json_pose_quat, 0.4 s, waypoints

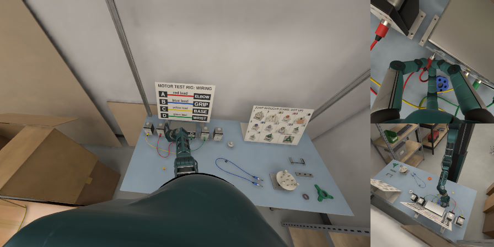R 547 249 53, 40 12 -91, 26 -97 -1, 4, tips 0 -20 150, 5 3 153, -5 3 152. Base. Camera 94 19 912, 57 17 -80, 29 -96 0
{"arm": {"position": [0.547, 0.249, 0.053], "rotation": [0.033, -0.969, -0.124, -0.209], "gripper": 0.004, "thumb": [0.000, -0.020, 0.150], "index": [0.005, 0.003, 0.153], "middle": [-0.005, 0.003, 0.152]}, "base": [0.000, 0.000, 0.000]}

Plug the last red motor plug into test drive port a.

{"arm": {"position": [0.557, 0.252, 0.053], "rotation": [0.038, -0.948, -0.119, -0.292], "gripper": 0.030, "thumb": [0.000, 0.003, 0.138], "index": [-0.030, -0.017, 0.120], "middle": [0.028, -0.016, 0.121]}}
